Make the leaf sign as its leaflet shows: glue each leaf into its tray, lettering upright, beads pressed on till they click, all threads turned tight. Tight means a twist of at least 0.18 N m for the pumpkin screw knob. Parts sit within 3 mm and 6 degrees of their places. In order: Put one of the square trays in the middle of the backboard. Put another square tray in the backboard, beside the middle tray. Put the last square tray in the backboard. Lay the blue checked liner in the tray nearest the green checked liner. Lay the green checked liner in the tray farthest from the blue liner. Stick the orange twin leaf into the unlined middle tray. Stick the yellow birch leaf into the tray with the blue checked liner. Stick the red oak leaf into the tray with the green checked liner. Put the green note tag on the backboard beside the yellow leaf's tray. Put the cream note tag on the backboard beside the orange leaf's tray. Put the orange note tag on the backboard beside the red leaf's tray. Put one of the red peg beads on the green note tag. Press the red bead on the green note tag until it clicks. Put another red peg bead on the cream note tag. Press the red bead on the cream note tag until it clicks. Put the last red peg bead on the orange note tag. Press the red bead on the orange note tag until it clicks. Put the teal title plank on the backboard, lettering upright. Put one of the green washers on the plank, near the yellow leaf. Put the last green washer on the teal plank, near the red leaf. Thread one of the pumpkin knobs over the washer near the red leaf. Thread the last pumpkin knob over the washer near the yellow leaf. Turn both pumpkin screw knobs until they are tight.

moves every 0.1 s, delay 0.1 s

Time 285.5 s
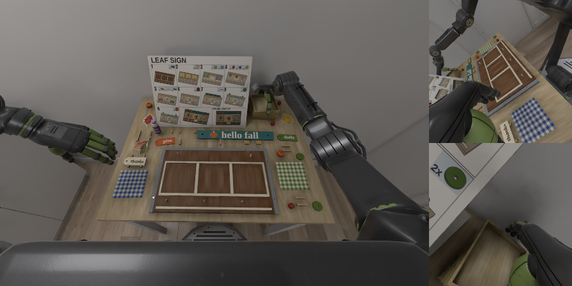C556 R562640404507600501494499600096t515471613i521622614m504622615r487623611l471619591e576590304 L409607307500600500400500500096t515512623i521394624m504394625r487393622l472396602e366551239 E500556

Rt500510506i500486508m500487508r500487508l500490508
Rt500508505i500486507m500487506r500487506l500490508
Rt500500501i500498501m500496501r500491503l500494504
R501500498t500500499i500497501m500501499r500501500
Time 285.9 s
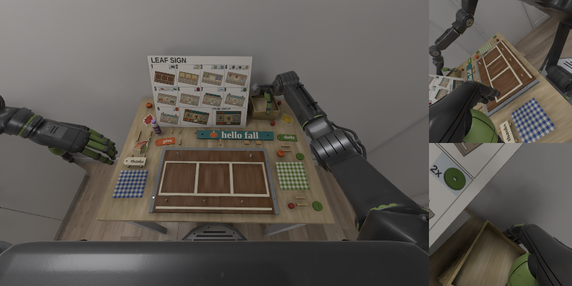C556 R562640404506600502494499600096t515476617i521611622m504609624r487609620l472605602e576590304 L409607307500600500400500500096t515512623i521394624m504394625r487393622l472396602e366551239 E500556

Rt499507502i500496501m500501499r500503499
Rt499511504i500494502m500498500
R501499499t499509503r500498501
R501495499t500511503i500490504m500493502l500498501
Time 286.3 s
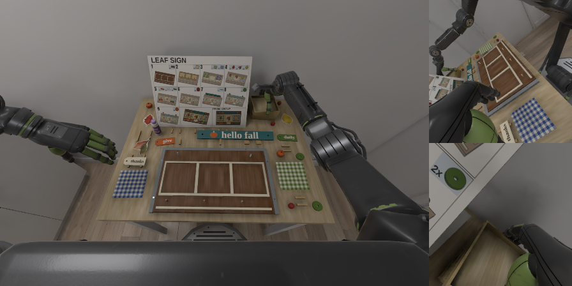C556 R562640403507600501494499600096t515479618i521612621m504611623r487611620l472604602e577590304 L409607307500600500400500500096t515512623i521394624m504394625r487393622l472396602e366551239 E500556

R501490498t499509502i500489504
R501483491m500492502r500496501
R501482481500501500500t497507502i500488504r500495501
R501489466
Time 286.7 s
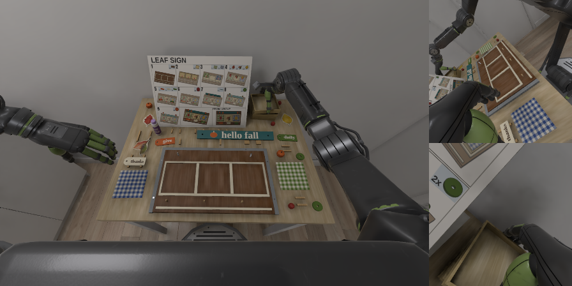C556 R562635401507600501494499600096t516480619i521612621m504610624r487610620l472602603e581592301 L410607307500600500400500500096t515512623i521394624m504394625r487393622l472396602e366550239 E500556

R501498453t497508502r501497501
R501502448500501500500
R499502448
R494503448499501501500e523512469
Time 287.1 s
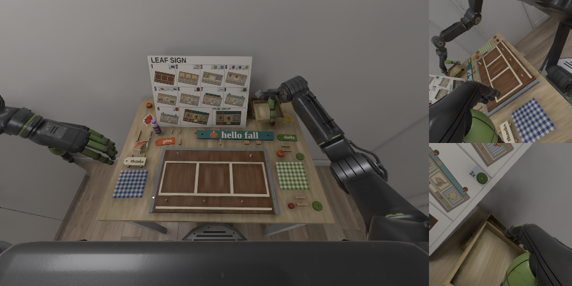C556 R562634381507600502496498600096t516480618i521612621m504610624r488610620l472602603e594601286 L409607307500600500400500500096t515512623i521394624m504394625r487393622l472396602e366551239 E500556

R488503449
R481503452498501500500
R475502455
R468501459499501500500t496508502i500490504m501493501
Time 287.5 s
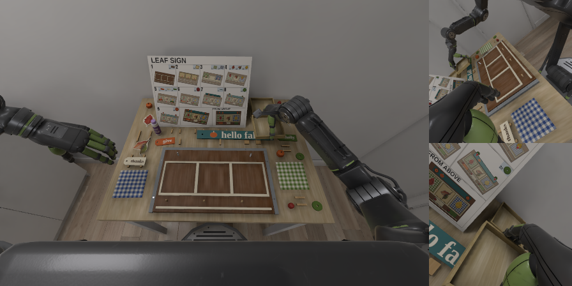C556 R555636360507600501497499600096t516480618i521612621m504610624r488610620l472602603e599606276 L409607307500600500400500500096t515512623i521394624m504394625r487393622l472396602e366551240 E500556

R464501462
R462501465
R461501466499501500500
R461501465
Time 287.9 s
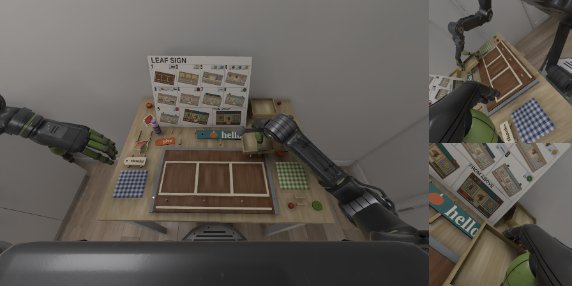C556 R539636344507600501498499600096t515480618i522612621m504610624r488611620l472602603e592613273 L409607307500600500400500500096t515512623i521394624m504394625r487393622l472396602e366551240 E500556

R462501465500501500500
R462501465t498507502r500496501
R462501465500501500500e472512500
R462500466
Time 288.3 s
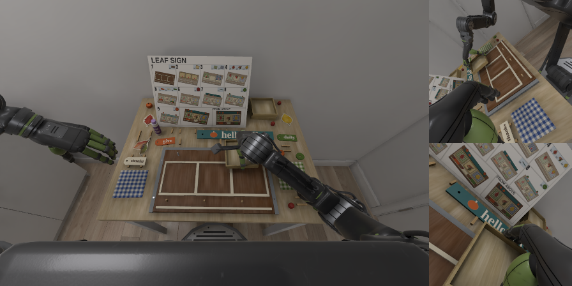C556 R522637328507600501500499600096t515480618i522612622m504610624r488610620l472602603e581619272 L410607307500600500400500500096t515512623i521394624m504394625r487393622l472396602e366551240 E500556

R462500467499501500500
R464503467
R468506470
R480511481t499507502i499490503
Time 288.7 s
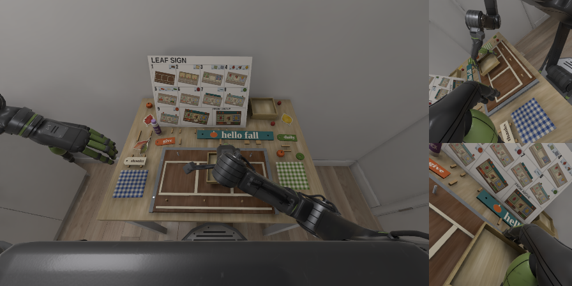C556 R505639314507600500501499600096t515479618i522612622m504610624r488610620l472602603e567624269 L410607307500600500400500500096t515512623i521394624m504394625r487393622l472396602e367551240 E500556

R492515491
R499511497
R501503499500500501500
hold
